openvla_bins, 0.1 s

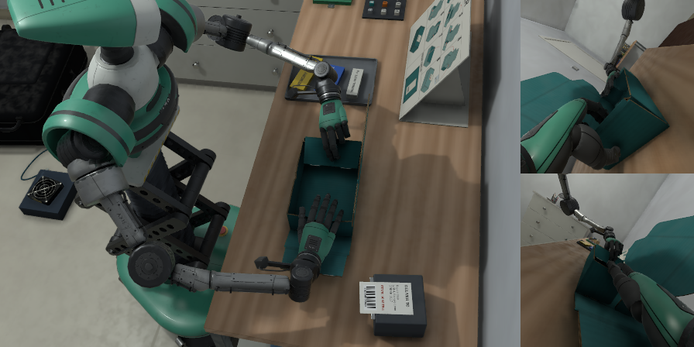R 136 160 1481, 17 10 98, 26 -96 5, 29, tips 55 104 74, 27 143 97, 4 153 102, -17 145 98, -39 123 85. L 206 -59 1584, 31 90 32, 22 -39 89, 44, tips 15 -18 124, 23 -78 125, 6 -75 125, -10 -40 61, -21 -40 55. Base. Camera 1290, -11 -60 -79

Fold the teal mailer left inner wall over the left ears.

128 128 128 128 128 128 83 127 128 128 128 128 128 128 128 128 128 128 128 128 128 128 129 128 129 123 129 126 71 128 128 128 128 129 128 128 129 128 128 128 128 128 128 128 128 128 128
